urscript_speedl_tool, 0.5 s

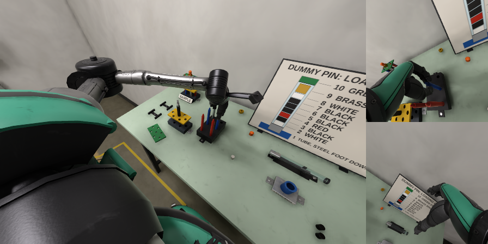R 399 29 277, 0 100 0, 62 0 78, 96, tips 15 -12 123, 21 106 124, 4 106 125, -13 107 122, -28 104 102. L 138 366 376, 1 100 0, -41 1 -91, 13, tips 15 -32 124, 24 -61 125, 6 -61 125, -10 -40 66, -21 -39 59. Base. Head 39 43. Camera 1343, -4 73 68, 100 5 0

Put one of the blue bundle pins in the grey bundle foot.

speedl(in_tool([0.000, 0.000, 0.000, 0.00, 0.00, 0.00]), a=5) # right
rq_move(0) # right
set_thumb([0.000, 0.000, 0.000]) # right
set_index([0.000, 0.000, 0.000]) # right
set_middle([0.000, 0.000, 0.000]) # right
set_ring([0.000, 0.000, 0.000]) # right
set_little([0.000, 0.000, 0.000]) # right
speedl(in_tool([0.000, 0.000, 0.000, 0.00, 0.00, 0.00]), a=5) # left
rq_move(254) # left
set_thumb([0.000, -0.001, 0.000]) # left
set_index([0.000, 0.018, 0.001]) # left
set_middle([0.000, 0.010, 0.001]) # left
set_ring([0.000, 0.000, 0.000]) # left
set_little([0.000, 0.000, 0.000]) # left
set_base([0.000, 0.000, 0.000])
set_head([0.00, 0.00])
